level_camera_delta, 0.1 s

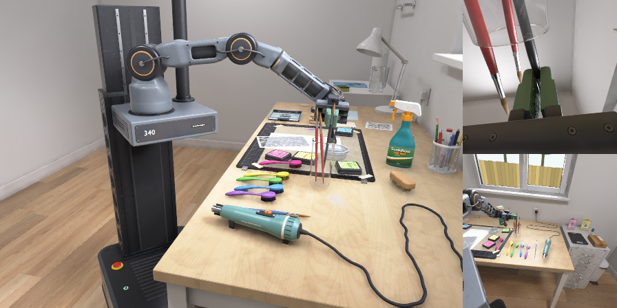R 283 245 939, -24 8 -97, 97 5 -24, 7. Camera 453, 0 35 94, 100 0 0

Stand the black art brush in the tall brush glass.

R499514501500500500494
